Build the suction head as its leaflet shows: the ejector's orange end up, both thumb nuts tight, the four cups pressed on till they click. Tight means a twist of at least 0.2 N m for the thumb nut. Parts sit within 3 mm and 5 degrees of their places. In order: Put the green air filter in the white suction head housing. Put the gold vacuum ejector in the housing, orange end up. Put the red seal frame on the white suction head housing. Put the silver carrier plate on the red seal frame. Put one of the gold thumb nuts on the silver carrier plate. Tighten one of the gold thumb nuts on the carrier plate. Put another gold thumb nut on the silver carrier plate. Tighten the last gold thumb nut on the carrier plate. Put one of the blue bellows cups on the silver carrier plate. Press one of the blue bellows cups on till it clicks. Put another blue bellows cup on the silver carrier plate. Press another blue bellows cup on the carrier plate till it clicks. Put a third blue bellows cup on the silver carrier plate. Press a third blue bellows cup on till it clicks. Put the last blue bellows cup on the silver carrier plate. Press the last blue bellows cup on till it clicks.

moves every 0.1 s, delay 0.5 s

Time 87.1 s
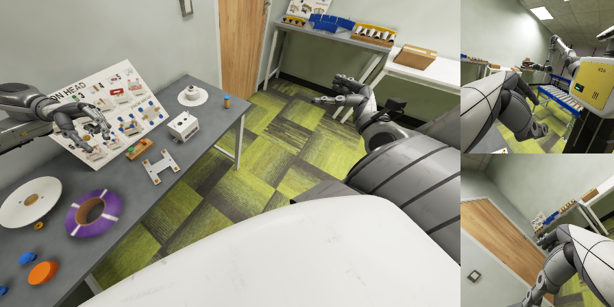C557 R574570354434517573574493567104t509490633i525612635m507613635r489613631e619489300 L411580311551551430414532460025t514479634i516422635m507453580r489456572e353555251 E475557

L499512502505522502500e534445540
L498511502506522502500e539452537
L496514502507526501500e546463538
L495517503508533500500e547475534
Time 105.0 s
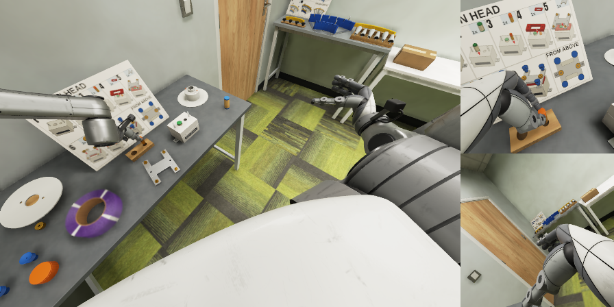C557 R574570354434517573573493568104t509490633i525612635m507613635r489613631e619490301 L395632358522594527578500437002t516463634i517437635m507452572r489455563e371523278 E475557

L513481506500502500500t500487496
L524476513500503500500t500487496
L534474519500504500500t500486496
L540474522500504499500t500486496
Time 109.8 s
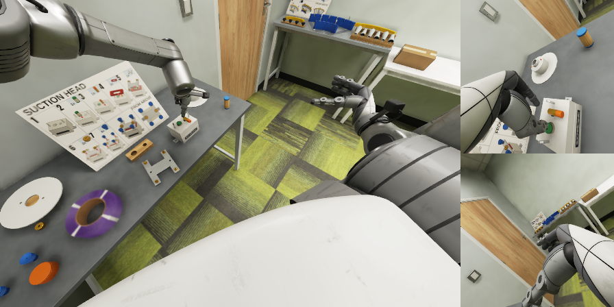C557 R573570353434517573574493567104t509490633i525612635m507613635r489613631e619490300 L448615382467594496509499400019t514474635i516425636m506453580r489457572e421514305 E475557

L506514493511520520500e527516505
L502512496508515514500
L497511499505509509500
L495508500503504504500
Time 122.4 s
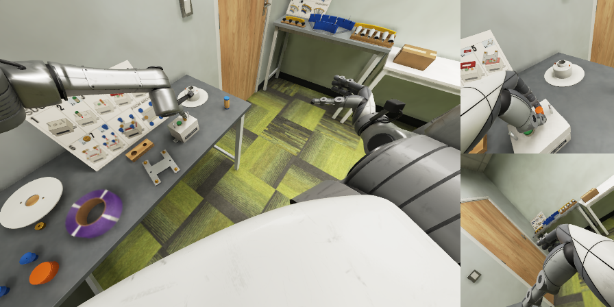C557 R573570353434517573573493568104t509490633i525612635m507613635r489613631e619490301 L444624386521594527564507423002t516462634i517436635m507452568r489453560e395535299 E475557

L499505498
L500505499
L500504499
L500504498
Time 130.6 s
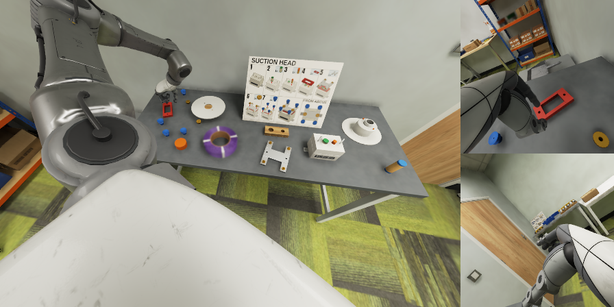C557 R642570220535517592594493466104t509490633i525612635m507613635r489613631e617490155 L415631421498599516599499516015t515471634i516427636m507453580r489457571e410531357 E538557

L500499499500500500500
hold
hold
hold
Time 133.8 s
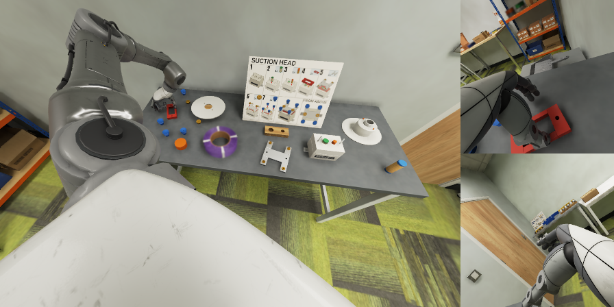C557 R642570220535517592594493466104t509490633i525612635m507613635r489613631e616490155 L408646425498599514597499524076t511495634i525400636m507405636r489457571e415541361 E538557

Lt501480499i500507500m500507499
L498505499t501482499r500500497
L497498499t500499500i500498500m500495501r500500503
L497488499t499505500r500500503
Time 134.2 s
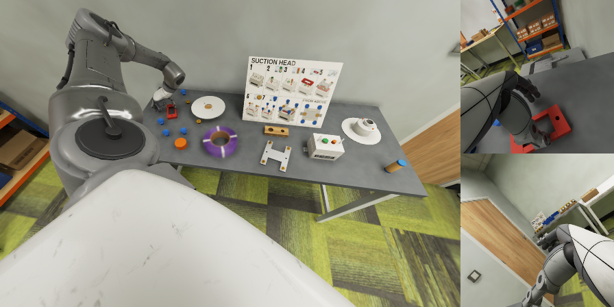C557 R642571221535517592594493466104t509490633i525612635m507613635r489613631e616490156 L408646425499599514597498524073t511495634i525405636m507407636r489457571e415541361 E538557

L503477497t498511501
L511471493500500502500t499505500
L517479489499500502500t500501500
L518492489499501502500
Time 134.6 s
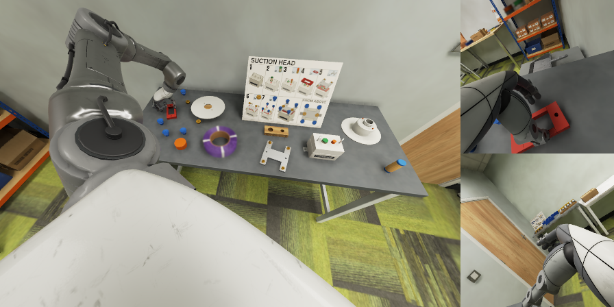C557 R642571221535517592594494466104t509490633i525612635m507613635r489613631e616490156 L408646425499599514597498524054t513483634i525411636m507414634r489457568e414541361 E538557

L512504493t500499500
L504510498
L499508500
L499502499
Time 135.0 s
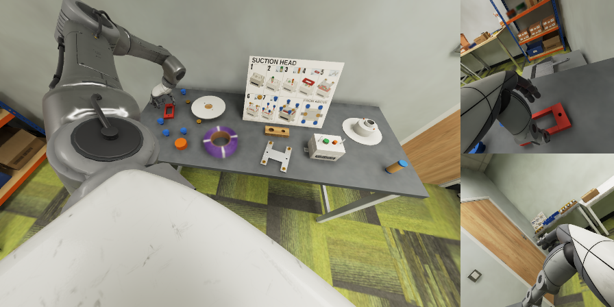C557 R642570220535517592594493466104t509490633i525612635m507613635r489613631e617490155 L411638423497599514597500524068t512492634i525407636m507408636r489457571e414535359 E538557

hold
hold
L495503499500503500500
L490509499500506499500
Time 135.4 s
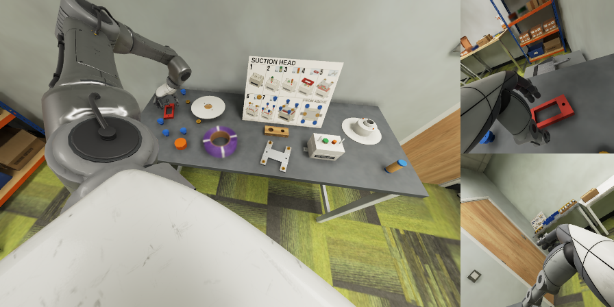C557 R642570220535517592594493466104t509490633i525612635m507613635r489613631e616490155 L415639421495599513597502523067t512491634i525407636m507408636r489457571e415536360 E538557

L489513499501506499500
L492514500501504499500
L496513500
L499510500
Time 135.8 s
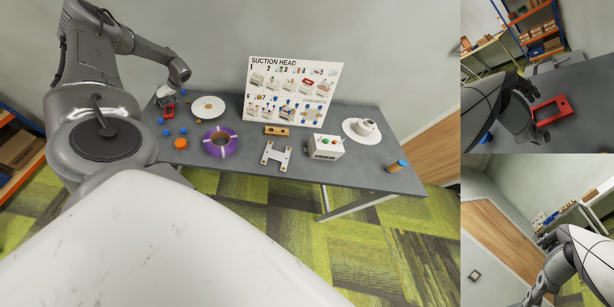C557 R642570220535517592594493466104t509490633i525612635m507613635r489613631e617490155 L415639421495599513597502523067t512491634i525407636m507408636r489457571e415536360 E538557

hold
hold
hold
hold
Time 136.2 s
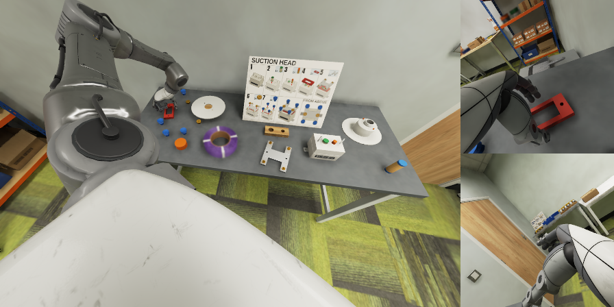C557 R642570220535517592594493466104t509490633i525612635m507613635r489613631e617490155 L411645421497599514599500515067t512491634i525407636m507408636r489457571e414539360 E538557

L500499499t500497500i500502500m500504500
Lt501496500i500504500m500505500
Lt501496500m500505500
Lt501496500i500504500m500505500
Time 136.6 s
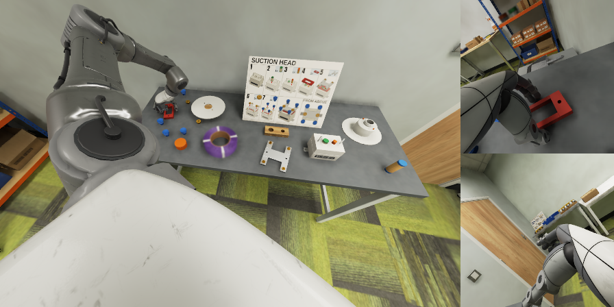C557 R642570220535517592594493466104t509490633i525612635m507613635r489613631e617490155 L411647421497599514599500515067t512491634i525407636m507408636r489457571e414539360 E538557

Lt501496500i500504500m500505500
Lt501496500i500504500m500506500
Lt501496500i500505500m500506500
Lt501496500i500505500m500506500
Lt500501500i500506500m500500499
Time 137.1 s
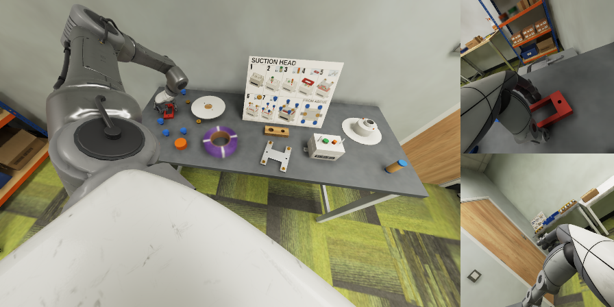C557 R642570220535517592594493466104t509490633i525612635m507613635r489613631e617490155 L411647421497599514599500515059t512487634i525411636m507413636r489457571e414540360 E538557

Li500506500
Lt500499500i500501500m500502499
Lt501490499i500502499m500506499r500500499
Lt501483498i500505499m500508499r500500497
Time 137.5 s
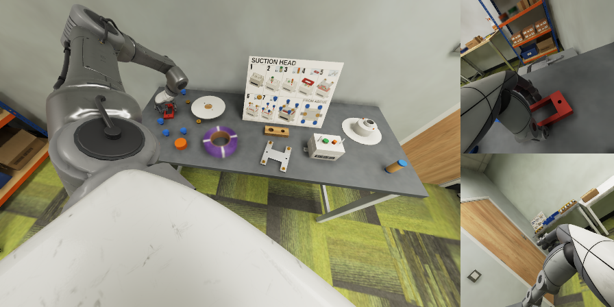C557 R642570220535517592594493466104t509490633i525612635m507613635r489613631e617490155 L411647421497599514599500515051t513484634i525416636m507418636r489457571e414540360 E538557

Lt502480497i499508498m500509498
L500497499t501481497r500500497
L500494499t501481497i499509498m500511497r500500497
L500490499t501481497r500500497
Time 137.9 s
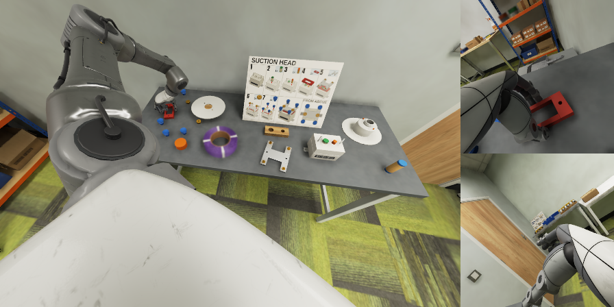C557 R642570220535517592594493466104t509490633i525612635m507613635r489613631e617490155 L411647421497599514599500515049t513485634i526419636m507419635r489457571e414540360 E538557

L500485499t501481497r500500497
L500485499t501481497i499508499r500499497
L500487498t501481497r500499497
L500492499t501481497r500499497
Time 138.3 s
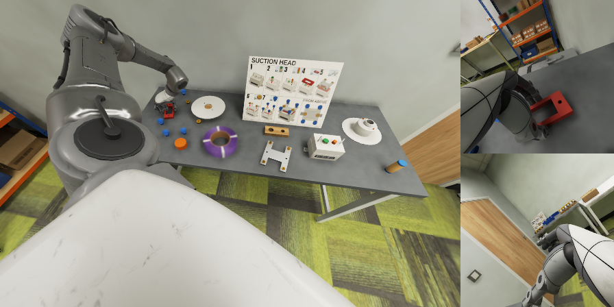C557 R642570220535517592594493466104t509490633i525612635m507613635r489613631e617490155 L411647421497599514599500515047t513483634i525420635m507420635r489456568e414539360 E538557

L500496499t502481497
Lt502481497r500499498
Lt502481497
Lt502481497r500498499
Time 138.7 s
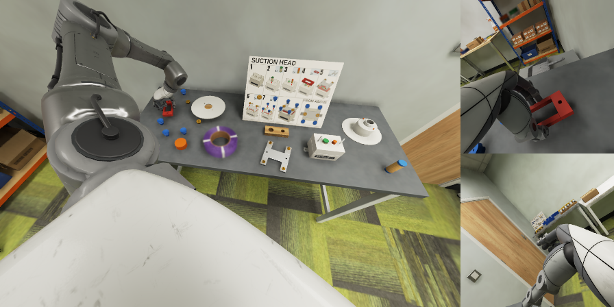C557 R642570220535517592594493466104t509490633i525612635m507613635r489613631e617490155 L411642421497599514599500515047t513483634i526420635m507420635r489456564e412536359 E538557

L505496497500502500500t502481497
L515491493500504500500t502481497
L528487488500507500500t502481497
L540485484500510500500t502481497e504486500
L548485482500513500500t502481497e508485502
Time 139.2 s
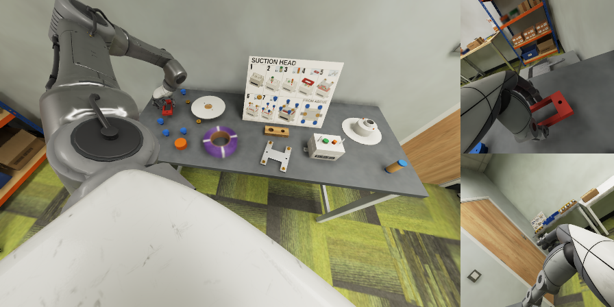C557 R642570220535517592594493466104t509490633i525612635m507613635r489613631e617490155 L411640421497599514599500515047t513483634i526420635m507420635r489454560e412535358 E538557

L551486480499514500500t502481497
L551487480499514500500t502481497
L551489481500514500500t502481497
L551489481500514500500t502481497
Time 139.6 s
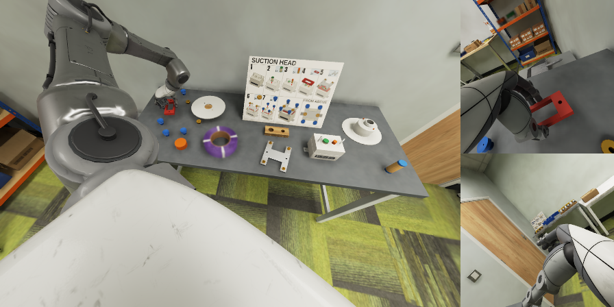C557 R642570220535517592594493466104t509490633i525612635m507613635r489613631e617490155 L420637418499599514600500507047t513483634i526420635m507420635r489453560e412531357 E538557

L551490480499514500500t502481497
L551490480499514500500t502481497
L551490481499515499500t502481497e527497510
L550491481500515499500t502481497e527495509
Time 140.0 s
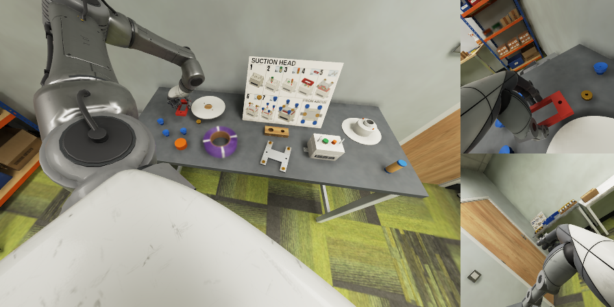C557 R642571220535517592594493466104t509490633i525612635m507613635r489613631e617491155 L442631410501599514599501486047t513483634i526420635m507420635r489453560e416527359 E538557

L551491481500514500500t502481497
L551491481499514500500t502481497
L551491481499514500500
L551492481500514500500
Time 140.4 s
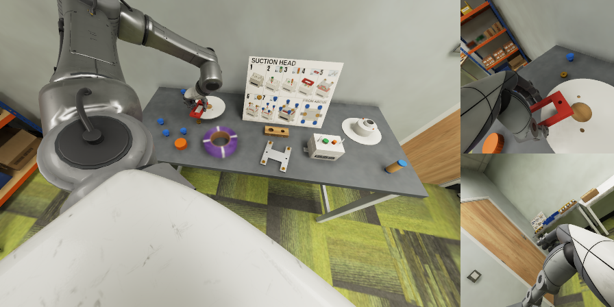C557 R642570220535517592594493466104t509490633i525612635m507613635r489613631e617490155 L464627402504599513594501465047t513483634i526420635m507420635r489453560e425525363 E538557

L551492481500515499500
L551492481500515499500e540497504
L551492481500514500500
L551493481500514500500
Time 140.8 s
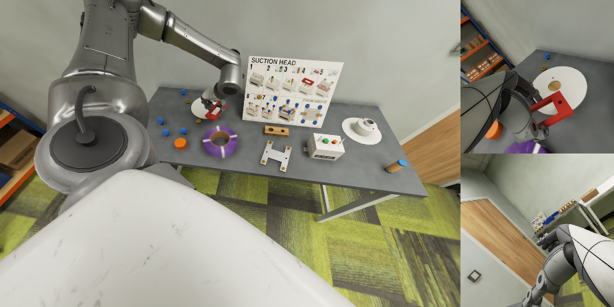C557 R642570220535517592594493466104t509490633i525612635m507613635r489613631e616490155 L484624395506599512585501448047t513483634i526420635m507420635r489453560e434524366 E538557

L551493481499515499500
L551493481499515499500
L550493482500514499500
L550494481500514499500
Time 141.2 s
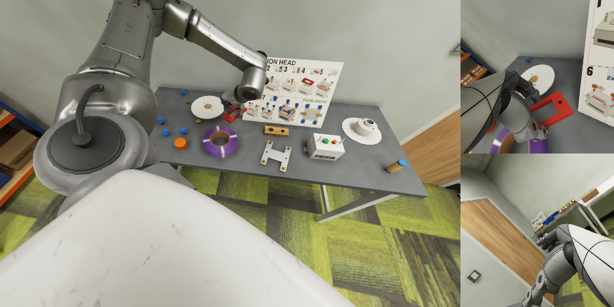C557 R642570220535517592594493466104t509490633i525612635m507613635r489613631e616490155 L506620386509599510572501431047t513483634i526420635m507420635r489453560e450523368 E538557

L551494481500515499500
L551494482500515500500
L550495482500514500500
L550496482500514499500e537499488
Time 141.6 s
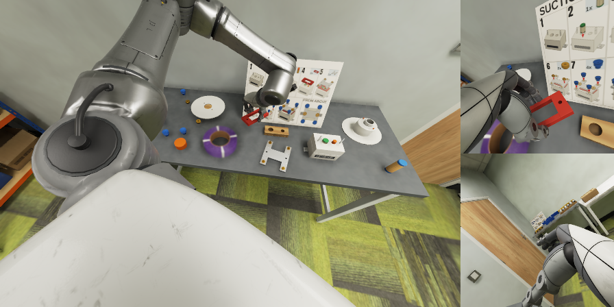C557 R642570220535517592594493466104t509490633i525612635m507613635r489613631e616490155 L529618378510599507555500417047t513483634i526420635m507420635r489453560e467523368 E538557

L551496481500515499500e536501487
L551496481500515499500e535504486
L550497482500514499500
L550498483500514499500
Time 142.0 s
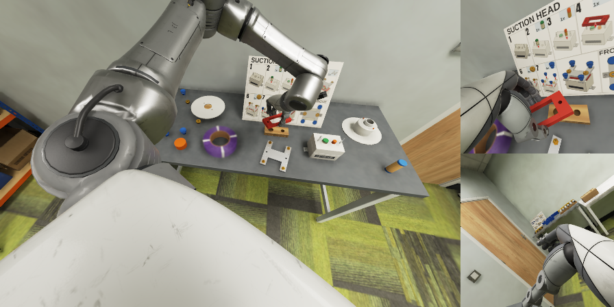C557 R642570220535517592594493466104t509490633i525612635m507613635r489613631e616490155 L554615369511599504534500406047t513483634i526420635m507420635r489453560e488524364 E538557

L550500482500515498500
L547501483500514498500
L541503485501511499500
L530505490501507499500
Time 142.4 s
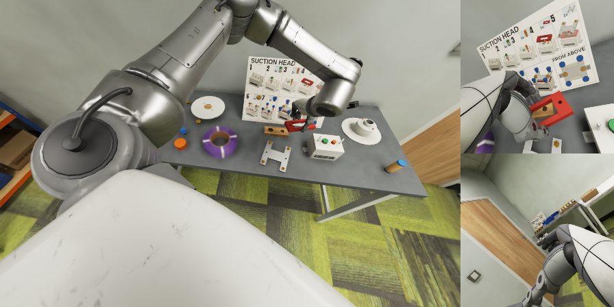C557 R642571220535517592594493466104t509490633i525612635m507613635r489613631e616491155 L577615361511599502512500401047t513483634i526420635m507420635r489453560e503525358 E538557

L516508494500504498500
L505508498500502498500
L500504501500501499500
hold
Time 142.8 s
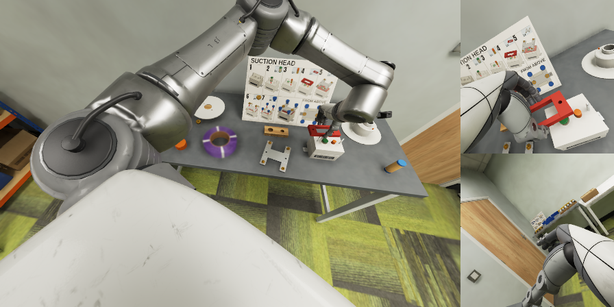C557 R642571220535517592594493466104t509490633i525612635m507613635r489613631e616491155 L596615354512599499494500400047t513483634i526420635m507420635r489453560e513528352 E538557

hold
hold
L498499500
hold
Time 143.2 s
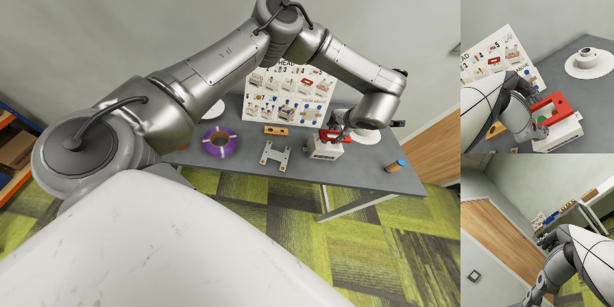C557 R641571220535517592594493466104t509490633i525612635m507613635r489613631e615491155 L605618351512599499486500401047t513483634i526420635m507420635r489453560e519532348 E538557

L496500501
hold
hold
hold
hold
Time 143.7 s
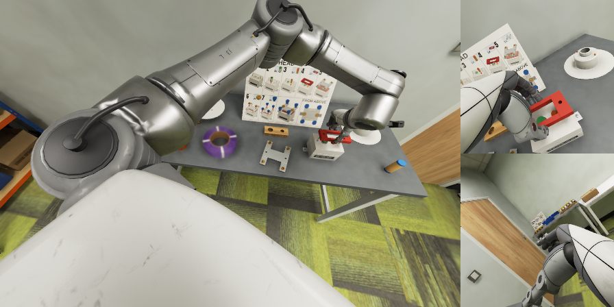C557 R642571220535517592594493466104t509490633i525612635m507613635r489613631e616491155 L606619351512599499486500401047t513483634i526420635m507420635r489453560e519533348 E538557

L499501502
L499503503
L499504503
L498504502
L498504500
L498505500
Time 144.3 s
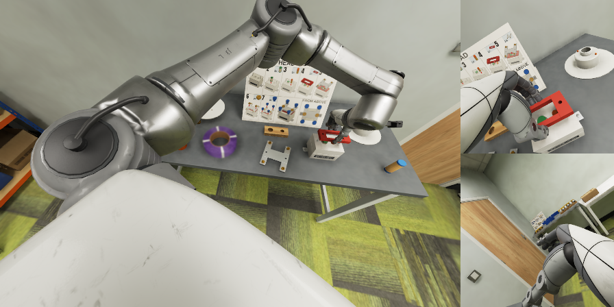C557 R642571220535517592594493466104t509490633i525612635m507613635r489613631e616491155 L605619351512599499486500401047t513483634i526420635m507420635r489453560e519533348 E538557

L498506500
L498505500
L498504500
L498504500
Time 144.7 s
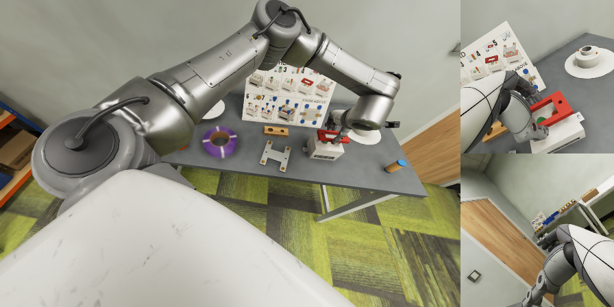C557 R642571220535517592594493466104t509490633i525612635m507613635r489613631e616491155 L606621352513599498486500401047t513483634i526420635m507420635r489453560e519534348 E538557

L498506500
L499499500
L498499500500500500500
hold
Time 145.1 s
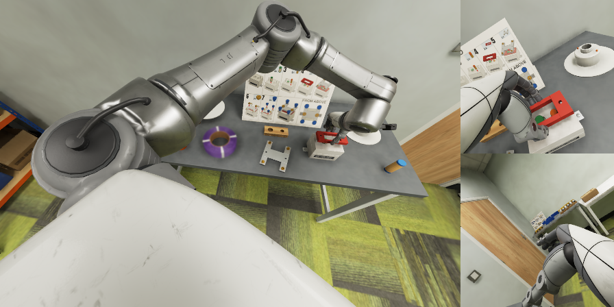C557 R641571220535517592594493466104t509490633i525612635m507613635r489613631e616491155 L605624352512599498486500401047t513483634i526420635m507420635r489453560e519536348 E538557

hold
hold
hold
hold
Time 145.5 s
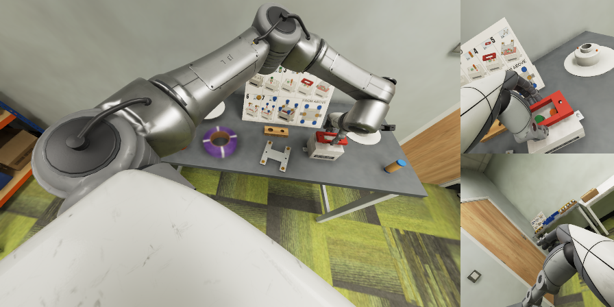C557 R642571221535517592594493466104t509490633i525612635m507613635r489613631e616491155 L606624352512599499486500401047t513483634i526420635m507420635r489453560e520536348 E538557

L498501500
L498504500
L498506500
L498508500
L499500500
L498498500
hold
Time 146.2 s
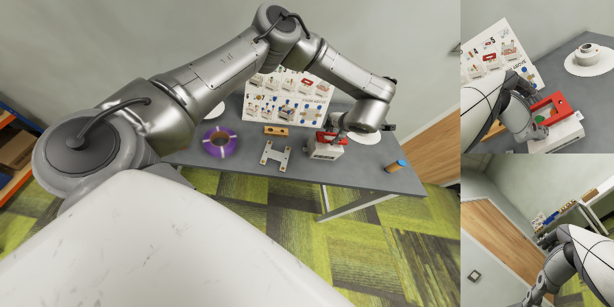C557 R642571221535517592594493466104t509490633i525612635m507613635r489613631e616491155 L606624352513599499486501401047t513483634i526420635m507420635r489453560e519536348 E538557

L498498500
hold
Lt504481497i500507499m499511497
hold
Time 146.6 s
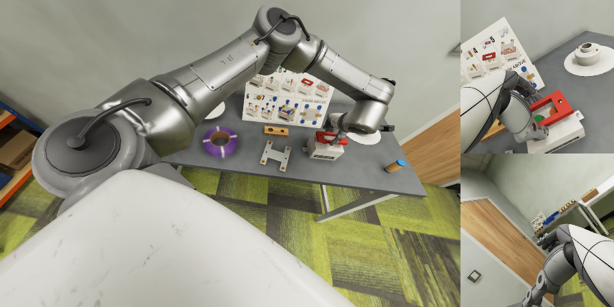C557 R642571221535517592594493466104t509490633i525612635m507613635r489613631e616491155 L606624353513599499486501401047t513483634i526420635m507420635r489453560e520536348 E538557

L498496500
L498491500
L498489500
L498490499
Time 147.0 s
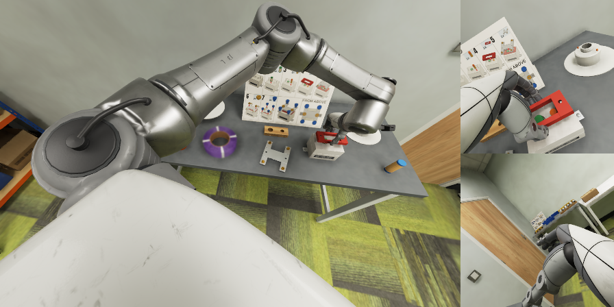C557 R642571220535517592594493466104t509490633i525612635m507613635r489613631e616490155 L606624352513599499486500401047t513483634i526420635m507420635r489453560e519536348 E538557

L498493499
L498496500
hold
hold
hold
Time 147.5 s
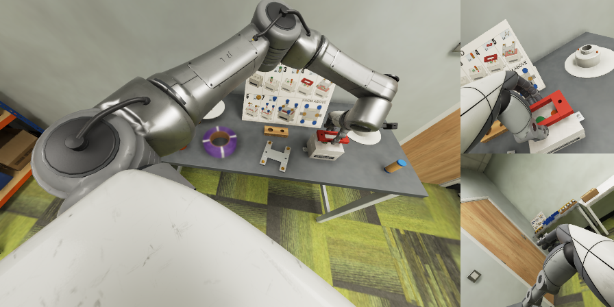C557 R641571220535517592594493466104t509490633i525612635m507613635r489613631e616491155 L605621352513599499486501401047t513483634i526420635m507420635r489453560e519534348 E538557

hold
hold
L499498499
hold
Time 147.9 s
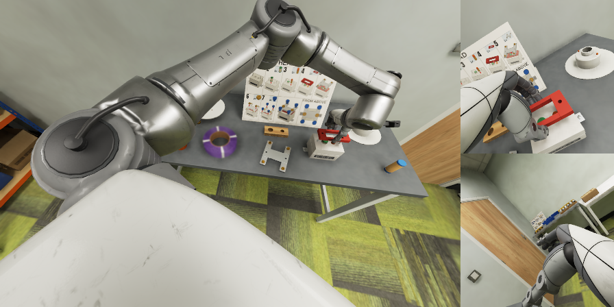C557 R642571220535517592594493466104t509490633i525612635m507613635r489613631e616491155 L605620352513599499486500401047t513483634i526420635m507420635r489453560e519533348 E538557

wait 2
L499500499
L499500498501500500500
L499501498
L499503499
L499505500t505481497
L498505500t505481497
L498505499t505481497
L498504499t505481497
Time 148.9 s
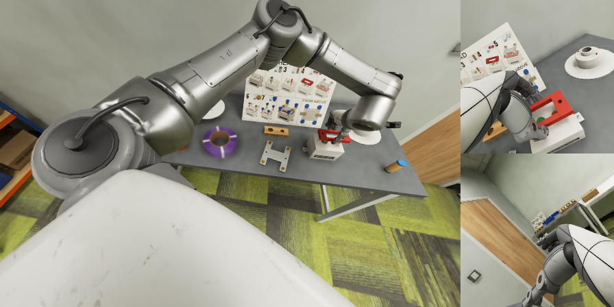C557 R642571220535517592594493466104t509490633i525612635m507613635r489613631e616491155 L606620352513599499486501401047t513483634i526420635m507420635r489453560e519533348 E538557

L499504500t505481497
L499504500t505481497i499508499
L498504500t505481497
L498507500t505481497
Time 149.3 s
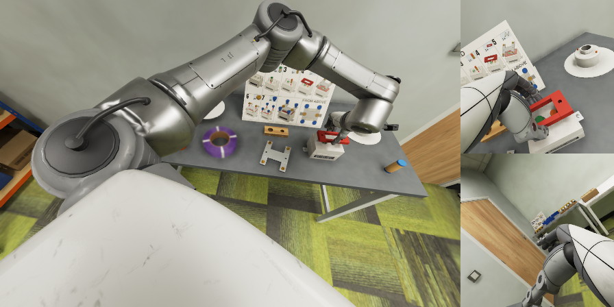C557 R642571220535517592594493466104t509490633i525612635m507613635r489613631e616491155 L606623352512599500486501401047t513483634i526420635m507420635r489453560e520535348 E538557

L499499500t505481497
Lt505481497
Lt505481497m499512496
Lt505481497
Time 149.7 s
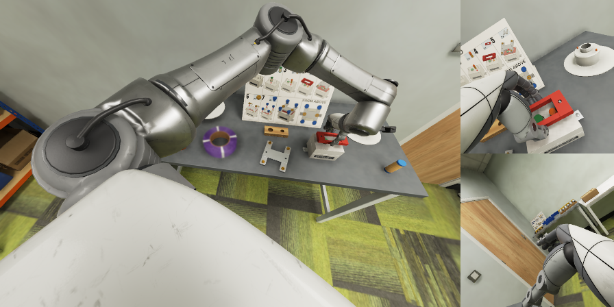C557 R642571220535517592594493466104t509490633i525612635m507613635r489613631e616491155 L606624352513599500486502401047t513483634i526420636m507420635r489453560e520536348 E538557

Lt505481497
Lt505481497
Lt505481497
L498501500t505481497
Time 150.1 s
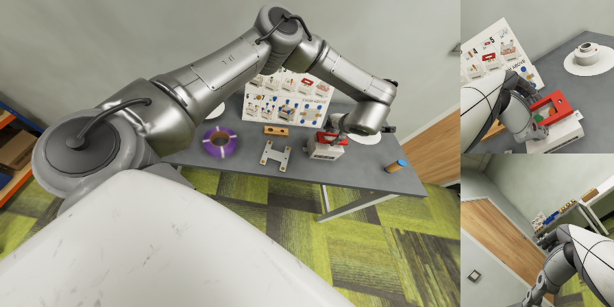C557 R642571220535517592594493466104t509490633i525612635m507613635r489613631e616490155 L606625352512599499486501401047t513483634i526420636m507420635r489453560e520536347 E538557

L498503499t505481497
L498505499t505481497
L499505499t505481497
L499505499t505481497
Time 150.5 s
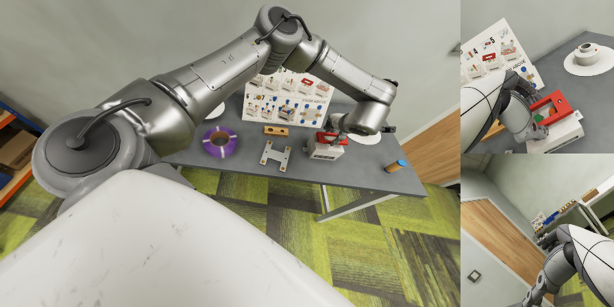C557 R642571220535517592594493466104t509490633i525612635m507613635r489613631e616490155 L606625352512599500486501401047t513483634i526420636m506420635r489453560e520536347 E538557

L498505499t505481497
L498505499t505481497
L498504499t505481497
L499503499t505481497
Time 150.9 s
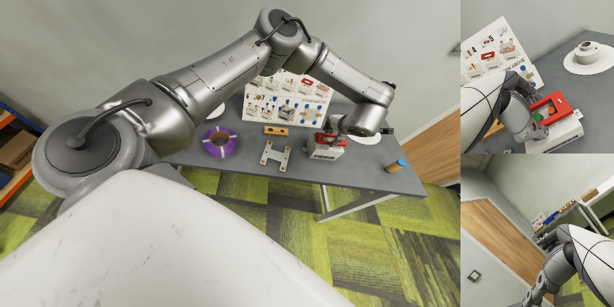C557 R642571220535517592594493466104t509490633i525612635m507613635r489613631e616490155 L606627352512599500486501401047t513483634i526420636m506420635r489453560e521537347 E538557

Lt505481497
Lt505481497m500511497
Lt505481497
Lt505481497
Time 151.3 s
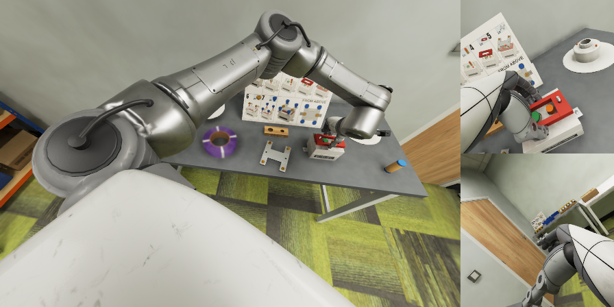C557 R642571220535517592594493466104t509490633i525612635m507613635r489613631e616490155 L606629352512599500486501401047t513483634i526420636m506420635r489453560e521539347 E538557

L498495500t502491499i499504499m500506499
L498485500t500501500i500501500m499500500
L499482499i500499500m499500500
L499489499m500499500
Lt500501500i500499500
Li500499500m500500499
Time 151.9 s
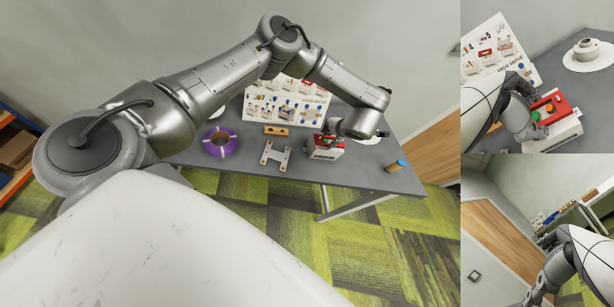C557 R642571220535517592594493466104t509490633i525612635m507613635r489613631e616491155 L606629352512599500486501401047t513483634i526420636m506420635r489453560e521539347 E538557

Lt499505500i500495500m500496500
Lt499505500i500491500m500492500r500502505
Lt500503500i500493500
Lm501496500r500501506
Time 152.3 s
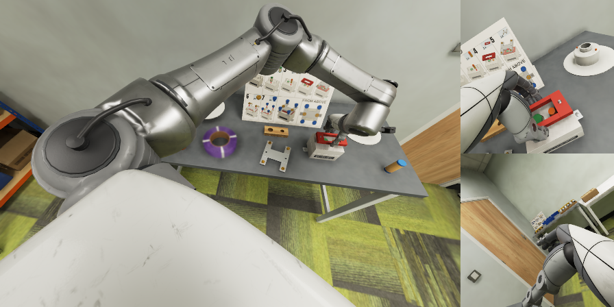C557 R642571220535517592594493466104t509490633i525612635m507613635r489613631e616491155 L606625351512599500486501401051t513485634i526418636m506418635r489453560e520536347 E538557

Lt500499500r500501506
L495495500t500501500i500498499m501498500r500501505
L489488499500501499500m500498500r500501504
L477485497499503498500r500501502
